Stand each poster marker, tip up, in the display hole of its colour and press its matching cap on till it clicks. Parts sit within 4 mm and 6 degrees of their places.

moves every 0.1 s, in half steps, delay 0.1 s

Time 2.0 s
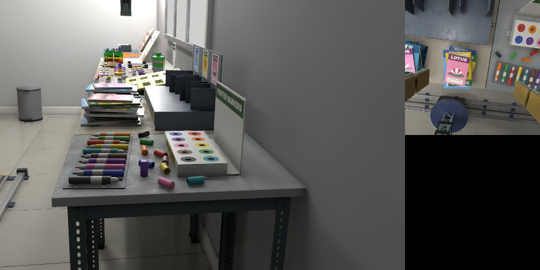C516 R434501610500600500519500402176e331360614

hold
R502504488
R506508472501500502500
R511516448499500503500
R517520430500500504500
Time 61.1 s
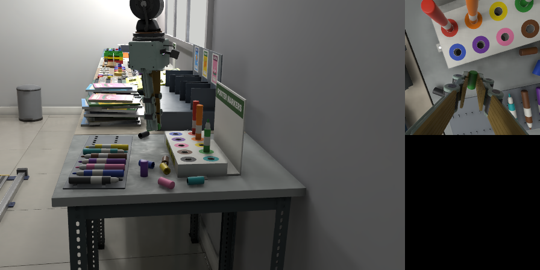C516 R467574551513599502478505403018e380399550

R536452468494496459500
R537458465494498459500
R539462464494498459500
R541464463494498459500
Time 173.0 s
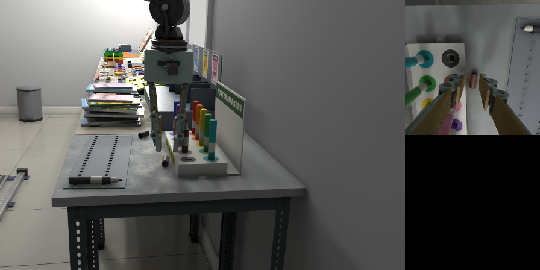C516 R480580510500600500400500495032e389421526

R498496501480500499500
R498494501471500499500
R500494500465500499500
R501494502463500500500
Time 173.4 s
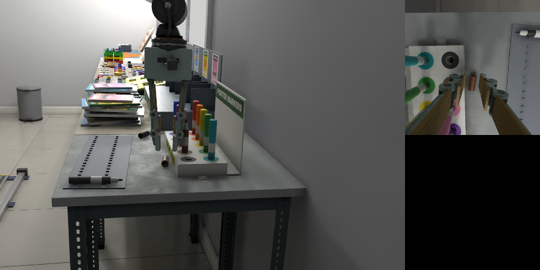C516 R479579510501599483400500495032e390419535

R503496501463500500500
R503498501471500499500
R503500501480500498500
R500500500488500498500
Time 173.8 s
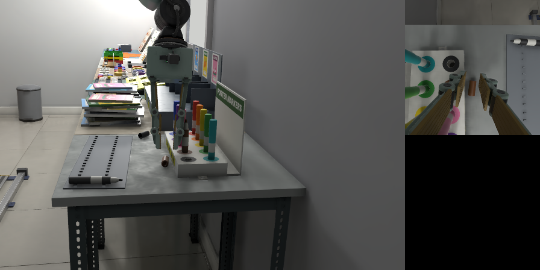C516 R479579510501594465400500495032e391420544

R500500500
hold
hold
R500500500500500500468
hold
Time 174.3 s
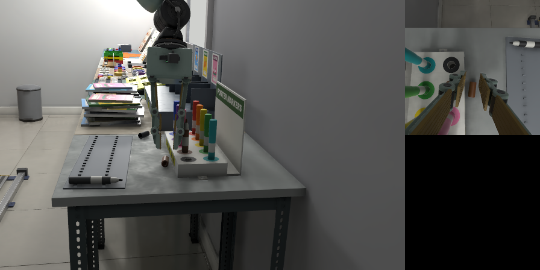C516 R479579510502593463400500495032e391420545

hold
hold
hold
hold
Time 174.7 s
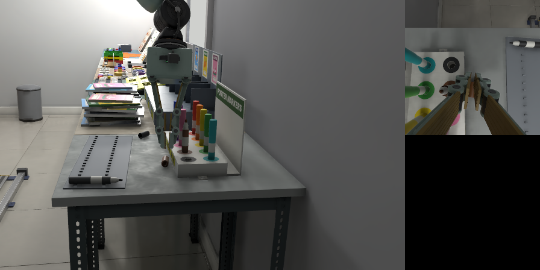C516 R479579510502593463400500495000e391420545

R500502500
R501512502
R499522503
R499528503
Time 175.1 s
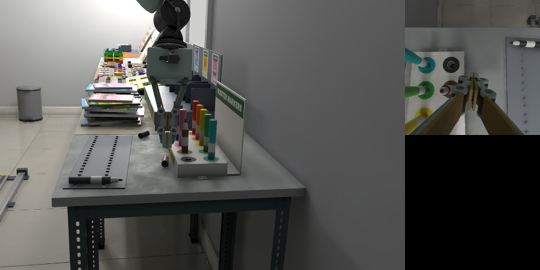C516 R480579510502593463400500495000e391421545

R500526500
R502522499
R500518500
R500512500
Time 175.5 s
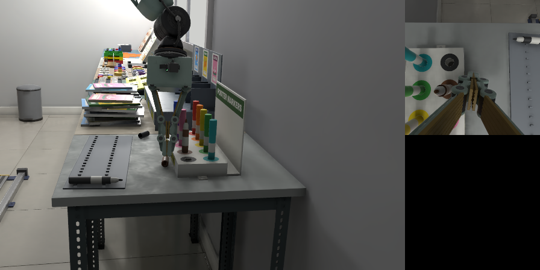C516 R479585510501593463400500496000e393425545

R498508501500498500500
R492504501
R483504501
R473502498
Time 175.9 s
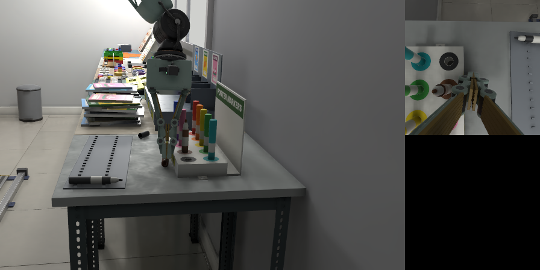C516 R479586511502593463400500495000e393424545

R469502498
R471504499
R478504498
hold
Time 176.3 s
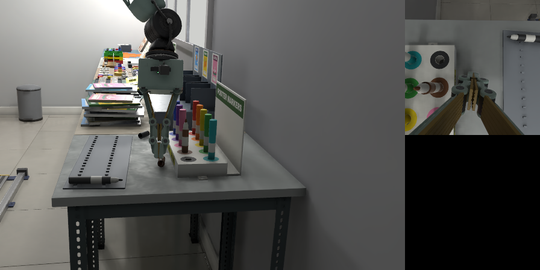C516 R473586510502593463400500495000e391420545

hold
R500502500
hold
R500500500
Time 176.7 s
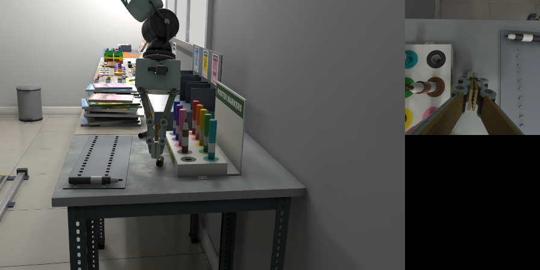C516 R472586510502593463400500495000e391420545

R500494500
R500484500502500499532
R502472504507500495500
R504468509513500490500
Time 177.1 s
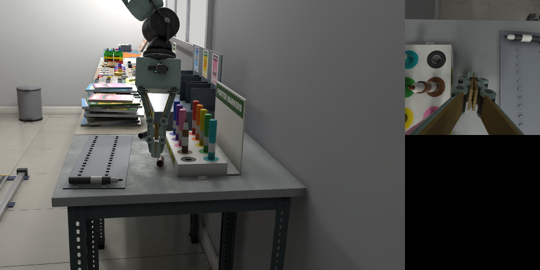C516 R472584510502593464400501495000e390417545

R505476513519500488500
R505492513522498486509
R505506511520498490500
R502510510514500492500
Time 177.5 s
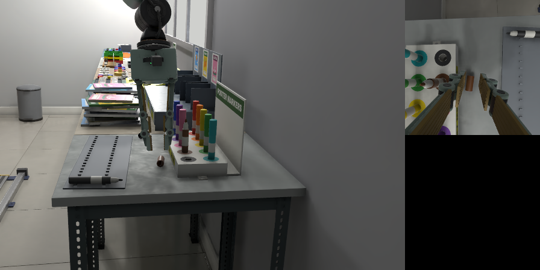C516 R473581513511596475401510495032e386410540

R502508506509500496500
R501502502
R500500500502500499500
hold
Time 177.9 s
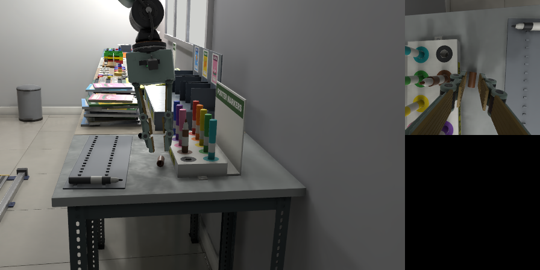C516 R474582514514597480401513495028e386410538

hold
hold
hold
R504508500
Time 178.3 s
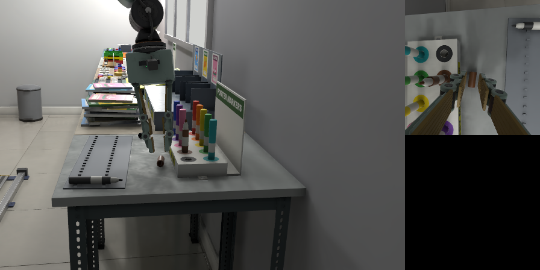C516 R474582514514597480401513495028e386410538

R506518500
R504526500
R500526500
R500522500
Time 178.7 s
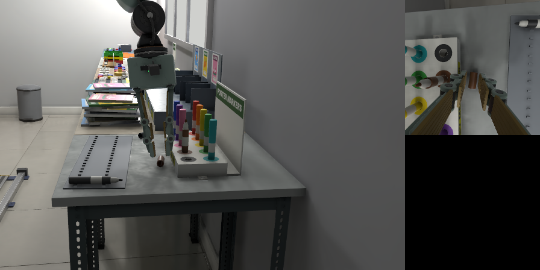C516 R474586514513597480401513495028e388414538

R500518500
R500512500
R500508500
hold
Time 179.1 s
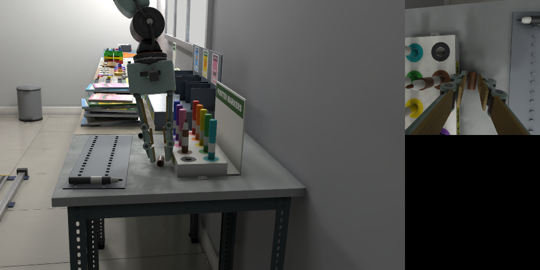C516 R474589514514597480401513495028e388415538

hold
hold
R500502500500500500472
hold
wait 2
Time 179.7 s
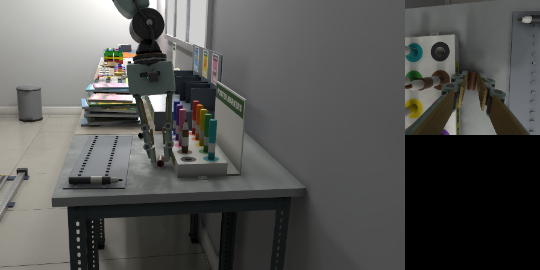C516 R474589514514597480401513495019e388415538

R500500500
hold
R498494501504502500500
R498484501513504501500
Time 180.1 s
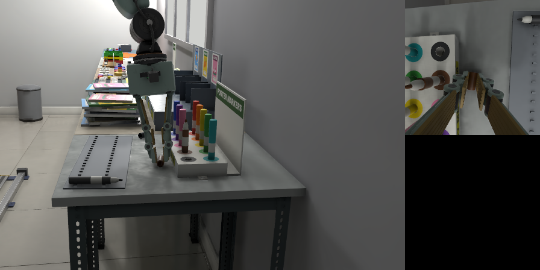C516 R474589514514597480401513495018e388415538

R496474500522508502500
R496468500531510502500
R497464499535512501500
R502462499539510499500
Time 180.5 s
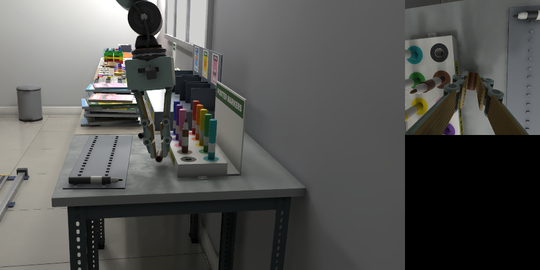C516 R473584514512599494401512503018e385411529

R506464500542508498500
R510460498543508495500
R512456497544508492500
R512454497544508492500
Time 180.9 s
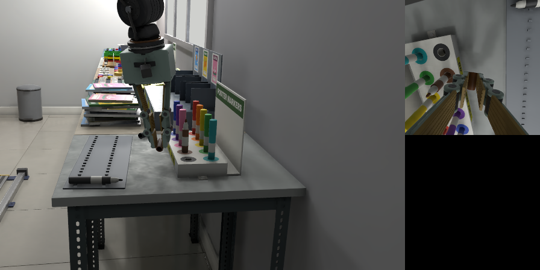C516 R474576514514597519402512513018e382409516

R514456496544506492500
R514458496546506492500
R516458498546506490500
R516460496546506490500
